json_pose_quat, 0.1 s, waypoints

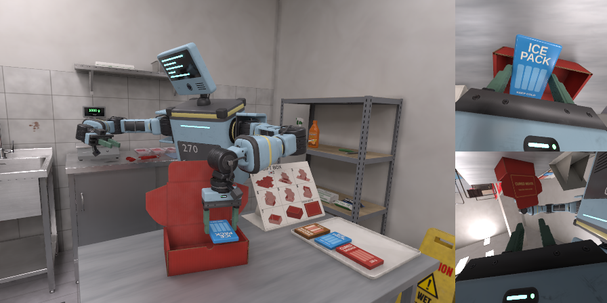R 415 -232 313, 0 98 -20, -100 -1 -4, 31. L 524 382 128, 0 0 -100, 71 -70 0, 75. Base. Camera 1167 749 480, -87 -47 -16, -48 88 3
{"right": {"position": [0.415, -0.232, 0.313], "rotation": [0.454, -0.559, 0.537, 0.439], "gripper": 0.031}, "left": {"position": [0.524, 0.382, 0.128], "rotation": [0.000, 0.922, 0.387, -0.002], "gripper": 0.075}, "base": [0.000, 0.000, 0.000]}

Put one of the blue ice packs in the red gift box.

{"right": {"rotation": [0.451, -0.560, 0.540, 0.438]}, "left": {"position": [0.539, 0.309, 0.125], "rotation": [0.003, 0.921, 0.391, -0.002], "gripper": 0.070}}
